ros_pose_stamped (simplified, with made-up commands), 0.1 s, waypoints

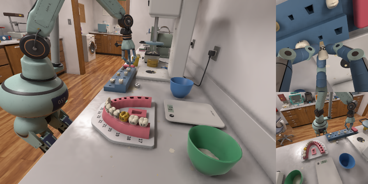R 405 265 101, 13 8 -99, 75 64 15, 11, tips 0 -13 146, 12 8 146, -12 6 146. Base. Camera 557 -659 326, -8 90 -43, 99 12 7
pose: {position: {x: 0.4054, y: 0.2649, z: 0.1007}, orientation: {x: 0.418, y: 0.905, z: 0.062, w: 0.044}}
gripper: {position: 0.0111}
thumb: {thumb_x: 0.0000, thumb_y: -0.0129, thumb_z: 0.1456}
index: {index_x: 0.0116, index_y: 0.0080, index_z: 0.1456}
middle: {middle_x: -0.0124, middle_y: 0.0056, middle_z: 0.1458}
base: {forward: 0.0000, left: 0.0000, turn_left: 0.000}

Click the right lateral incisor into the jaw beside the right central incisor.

pose: {position: {x: 0.4066, y: 0.2558, z: 0.1174}, orientation: {x: 0.422, y: 0.903, z: 0.066, w: 0.044}}
gripper: {position: 0.0000}
thumb: {thumb_x: 0.0000, thumb_y: 0.0013, thumb_z: 0.1383}
index: {index_x: -0.0053, index_y: -0.0041, index_z: 0.1346}
middle: {middle_x: 0.0071, middle_y: -0.0039, middle_z: 0.1336}
base: {forward: 0.0001, left: 0.0002, turn_left: 0.000}
